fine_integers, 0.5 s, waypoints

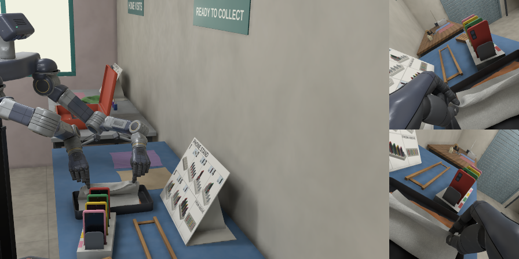R 440 -133 93, 24 -6 -97, 50 -84 18, 0, tips 15 38 125, 16 53 126, 6 45 63, -10 43 56, -22 42 51. L 605 -41 97, -7 -24 -97, -50 85 -18, 0, tips 9 -42 122, 17 -51 123, 7 -45 63, -10 -43 56, -22 -42 51. Base. Camera 1176 -1644 820, -19 94 -28, 98 21 4
44020,-13338,9287,28824,8201,3265,0,1469,3810,12504,1636,5286,12591,612,4531,6257,-976,4258,5567,-2197,4197,5093,60513,-4051,9732,7621,-28995,3278,0,924,-4222,12213,1707,-5102,12310,670,-4491,6300,-979,-4255,5583,-2201,-4205,5075,0,0,0

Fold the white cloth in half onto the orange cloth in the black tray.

45389,-15603,8105,27752,8047,3621,0,1617,5225,12027,1862,3840,12050,613,4456,6322,-992,4206,5608,-2158,4176,5118,62014,-6610,8259,7553,-29156,4873,0,1941,-7043,10765,2275,-2569,10835,667,-4496,6297,-984,-4259,5581,-2169,-4206,5067,3,5,1
